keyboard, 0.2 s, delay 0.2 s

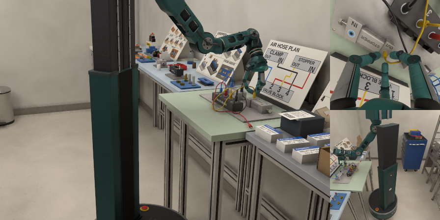R 421 446 1689, -1 100 2, -40 -2 92, 25, tips 0 -21 153, 19 11 152, -18 10 152. Base. Camera 535, 0 31 95, 100 -1 0

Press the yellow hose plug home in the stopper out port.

> a1 r10 s1 z2 index -1 0 1
